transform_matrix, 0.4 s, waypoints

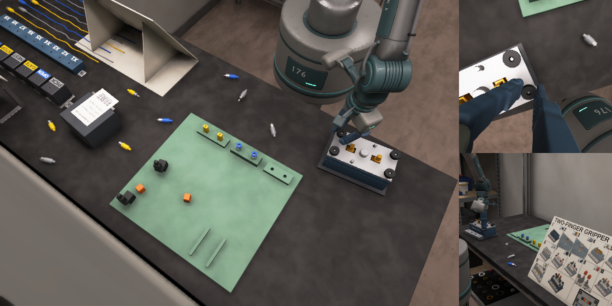R 390 191 83, -8 -11 -99, -57 -81 13, 23. Base. Camera 948 195 810, -41 -27 -87, -53 85 -1
matrix: 0.818 -0.570 -0.077 0.390 -0.575 -0.811 -0.107 0.191 -0.002 0.132 -0.991 0.083; gripper: 0.023
base: 0.000 0.000 0.000

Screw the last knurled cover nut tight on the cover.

matrix: -0.016 -0.990 -0.142 0.385 -1.000 0.014 0.012 0.200 -0.009 0.142 -0.990 0.083; gripper: 0.000
base: 0.001 0.000 0.000
